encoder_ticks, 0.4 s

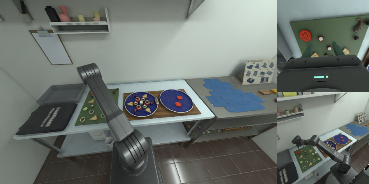R joints -32 69 35 0 77 32, 709 325 95, 0 0 -100, 0 -100 0, 65. Torso joints 520. Base. Head -7 42. Camera -84 -8 718, 74 -9 -67, -12 -99 0
1686,2830,2442,2048,2922,2410,65,520,0,0,2048,1970,2526

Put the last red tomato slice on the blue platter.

1639,2975,2205,2050,3011,2458,65,520,0,0,2048,1971,2526
